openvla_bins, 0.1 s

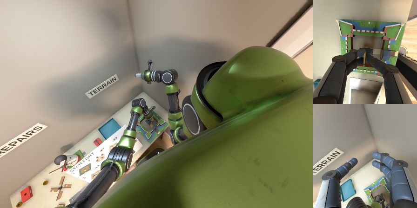R -91 -195 695, -42 -28 86, 91 -12 41, 34, tips 0 -26 145, 12 25 147, -12 25 147. L -60 118 910, 5 32 95, 70 66 -26, 0, tips 0 8 145, 12 -7 146, -12 -7 146. Base. Camera 1810, 0 -49 -87

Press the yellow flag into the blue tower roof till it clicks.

128 128 128 128 128 128 69 128 128 128 128 128 128 128 128 128 127 128 128 128 128 128 0 128 128 128 128 129 128 128 127 129 128 128 128
